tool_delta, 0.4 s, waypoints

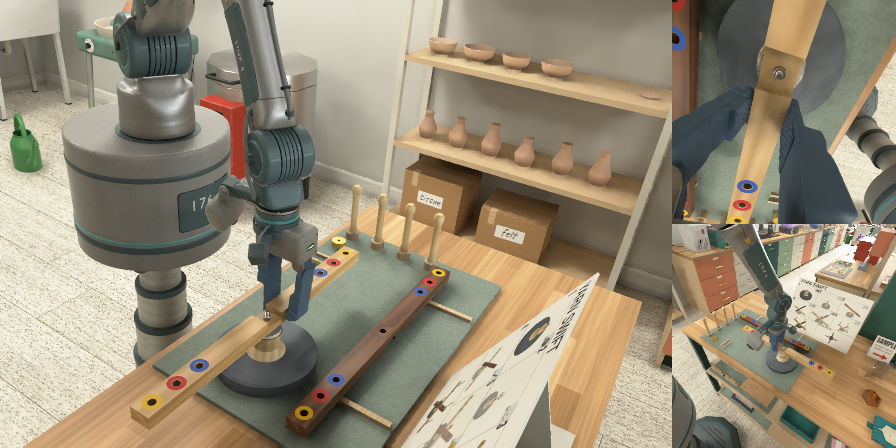R -52 562 749, 0 100 0, -84 0 54, 31. Base. Camera 654, 4 48 87, 100 -8 0

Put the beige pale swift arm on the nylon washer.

R500500506500500500488 B500500500
